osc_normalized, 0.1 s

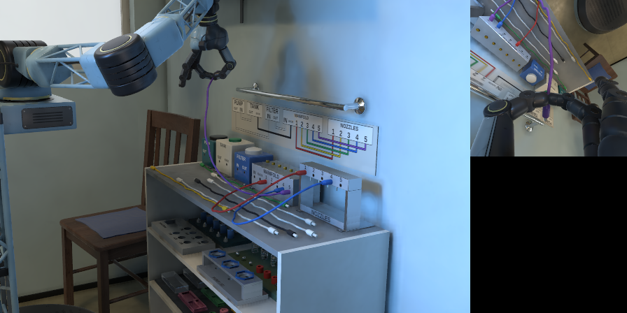R 593 -184 370, 22 21 -95, -69 72 0, 0, tips 0 -11 157, 30 95 176, 0 6 159, -30 95 176. Camera -273 -1701 491, 52 83 -21, 85 -53 0

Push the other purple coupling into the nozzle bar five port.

[0.000, 0.000, 0.000, 0.000, 0.000, 0.000, 1.00, 0.000, 0.000, 0.000, 0.000, 0.000, 0.000, 0.000, 0.000, 0.000, 0.000, 0.006, 0.002]
